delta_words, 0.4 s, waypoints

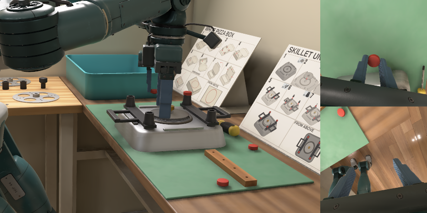R 19 235 908, -1 100 0, 6 0 -100, 80. L 1 350 1566, 1 100 1, 100 -1 -3, 24. Base. Camera 1241, 1 25 97, 100 -6 0

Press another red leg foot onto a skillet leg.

L left 42 up 49 near 100 cw 25 tipleft 1 close 24 B500500500
